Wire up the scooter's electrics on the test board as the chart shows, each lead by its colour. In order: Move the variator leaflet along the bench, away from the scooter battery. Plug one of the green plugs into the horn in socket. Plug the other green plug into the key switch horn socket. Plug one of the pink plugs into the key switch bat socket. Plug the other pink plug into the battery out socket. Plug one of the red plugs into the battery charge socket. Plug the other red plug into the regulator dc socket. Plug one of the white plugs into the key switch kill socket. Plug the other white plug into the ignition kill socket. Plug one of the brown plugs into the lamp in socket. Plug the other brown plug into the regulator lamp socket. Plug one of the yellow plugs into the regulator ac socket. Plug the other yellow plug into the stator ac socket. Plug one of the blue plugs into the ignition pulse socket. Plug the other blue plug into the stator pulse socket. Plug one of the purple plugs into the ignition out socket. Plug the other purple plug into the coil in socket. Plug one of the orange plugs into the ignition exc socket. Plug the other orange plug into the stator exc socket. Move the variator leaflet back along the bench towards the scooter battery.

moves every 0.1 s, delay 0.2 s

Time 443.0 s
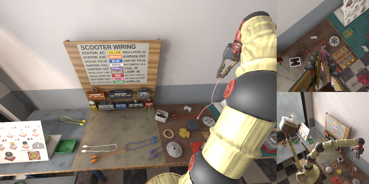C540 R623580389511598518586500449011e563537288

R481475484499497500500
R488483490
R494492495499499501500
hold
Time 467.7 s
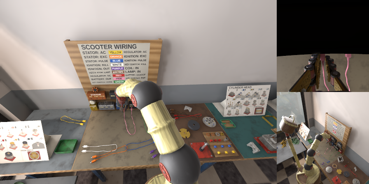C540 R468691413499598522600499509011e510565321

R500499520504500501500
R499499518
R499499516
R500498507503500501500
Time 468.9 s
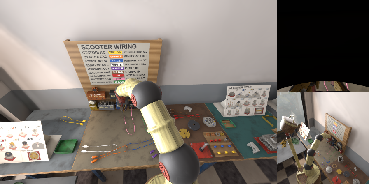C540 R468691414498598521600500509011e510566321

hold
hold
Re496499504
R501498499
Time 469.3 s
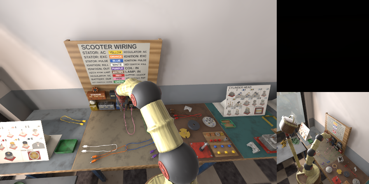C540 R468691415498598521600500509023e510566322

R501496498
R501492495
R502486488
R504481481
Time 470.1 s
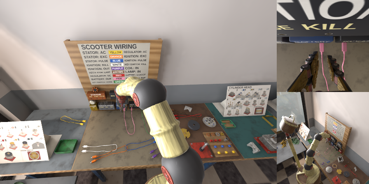C540 R470683405498597523599500511023e514557313

R545496492499484500500
R551499499499482500500
R554501501499481500500
R555501501500480500500
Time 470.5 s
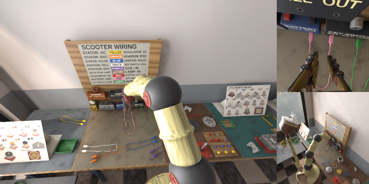C540 R486681402493597521595500531023e523552309

R555501501500479499500
R555501500500480499500
R554501501500480499500
R554501502500480500500
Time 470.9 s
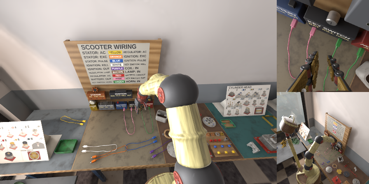C540 R507682403488598518583500556023e533551309

R554501501500480499500
R555502501500480499500
R554501501500480499500
R554501501500480499500
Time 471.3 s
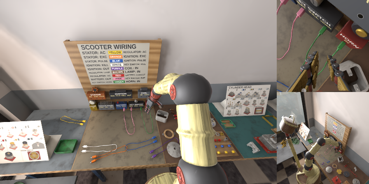C540 R528683404483598514565500576023e543552311

R554501501500480499500
R554502500500479499500
R554502501500480499500
R553502500500480499500
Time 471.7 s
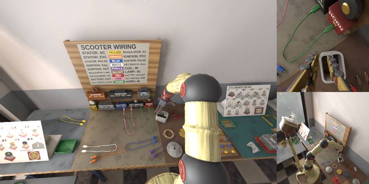C541 R550684404480598509541500591023e552555315

R553501501500480499500
R553501501501480499500
R552501501501480499500
R551501500500481499500
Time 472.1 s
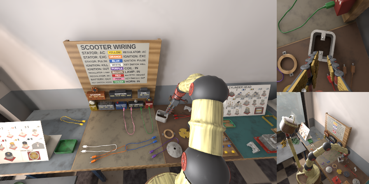C541 R571685405479598503514500599023e562559319

R546501500500483499500
R539501500500485499500
R527500500501489499500
R517499499500493499500
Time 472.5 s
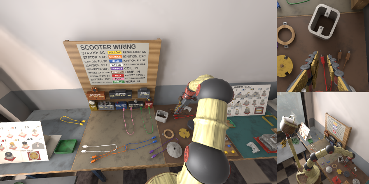C541 R590687406479598498490500599023e571565323

R508498499500497499500
hold
hold
hold
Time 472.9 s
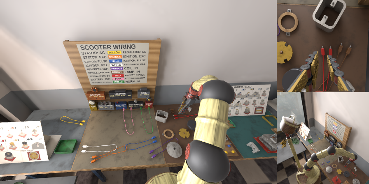C541 R595687406480598496483500599023e573567325

hold
hold
R497498498
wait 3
R500506498500499500500
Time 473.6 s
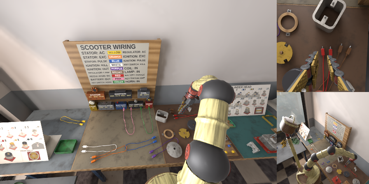C541 R594687406480598497484500599023e573566324

R500515498500498500500
R499527497500497500500
R499534498501496500500
R499537497
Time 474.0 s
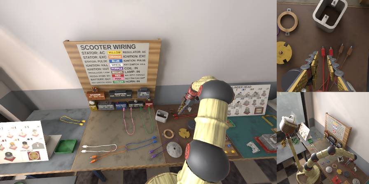C541 R595692406480598496481500598023e574569327

R499533498501498500500
R499524498
R499519497
R500511499
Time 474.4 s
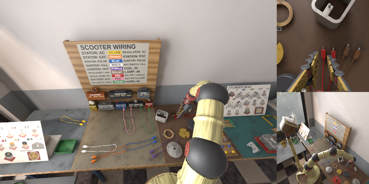C541 R594705405480598496478500598023e576575331

R499506499
R499503499500500500477
hold
hold
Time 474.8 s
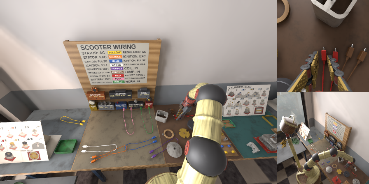C540 R595709406480598496478500598023e576577333

hold
R499503499
R499503501
hold
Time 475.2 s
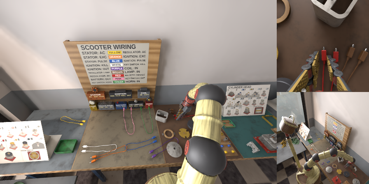C540 R595709406480598495478501598013e576578333

hold
hold
hold
hold
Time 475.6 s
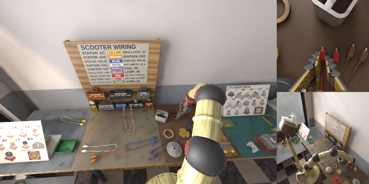C540 R595709406480598495478501598012e576578334

hold
R499499500
R499494500
R499484500501500500500
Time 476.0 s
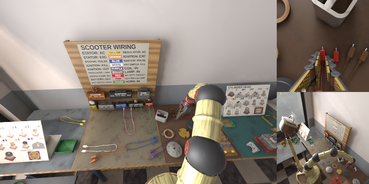C540 R595709406480598495478501598011e576578333

R500471499500501500500
R503460498500504500500
R506456498500508500500
R511456499500513500500
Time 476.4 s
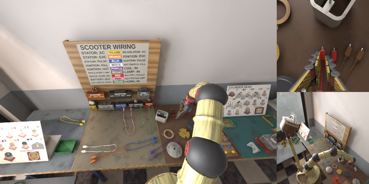C541 R595703405480598496479500598011e575572328

R514457500500516500500
R516459500500518500500
R516461499500519500500
R516461500500520500500
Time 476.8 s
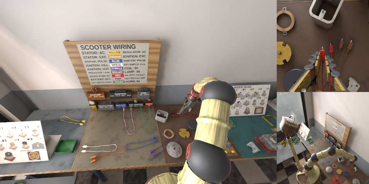C541 R599686406480598500497499600011e575565322

R516460500500520500500
R516461500499520500500
R516461499500520500500
R517461499500520500500
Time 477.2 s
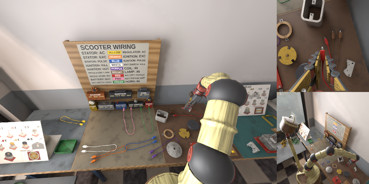C541 R606671406480598506525499597011e576559316

R518460498500520500500
R519457499500520500500
R520456498500520500500
R521455497500519500500
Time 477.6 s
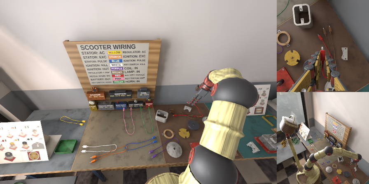C541 R613656406482598511551500586011e576555311

R522455497499519500500
R522454497499520500500
R522454497500520500500
R522454497500520499500
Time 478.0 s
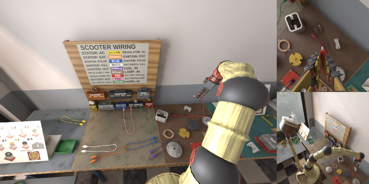C540 R622638406486598515572500569011e577552308

R521453496500520499500
R519453495500520500500
R516452494500520500500
R511450492500519500500
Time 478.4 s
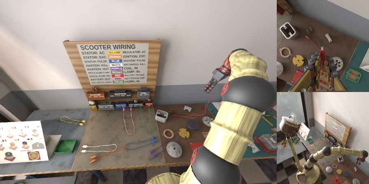C540 R632618405491598518590500543011e578550305

R505447490500519499500
R499445487500520500500
R494443486500520500500
R492443485500520500500
